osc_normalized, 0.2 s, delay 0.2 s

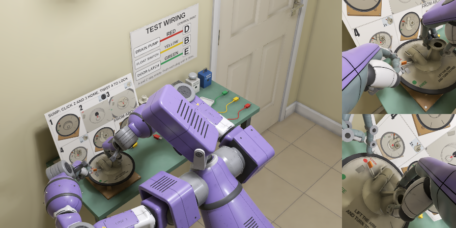R 473 128 99, 3 -21 -98, 99 13 0, 21, tips 19 26 124, 21 62 125, 4 62 125, -12 59 122. L 452 266 99, -23 -41 -88, -93 37 7, 0, tips 32 -78 94, 29 -110 121, 5 -40 64, -10 -37 58. Base. Camera -588 797 1337, 57 -52 -63, -68 -73 -1

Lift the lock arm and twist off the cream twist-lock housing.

[-0.005, -0.001, -0.001, 0.012, 0.006, -0.087, 0.89, 0.000, 0.000, 0.000, 0.000, 0.000, 0.000, 0.000, 0.000, 0.000, 0.000, 0.000, 0.000, 0.000, 0.000, 0.000, 0.000, 0.000, 0.000, 1.00, 0.000, 0.000, 0.000, 0.000, 0.000, 0.000, 0.000, 0.000, 0.000, 0.000, 0.000, 0.000, 0.000, 0.000, 0.000]
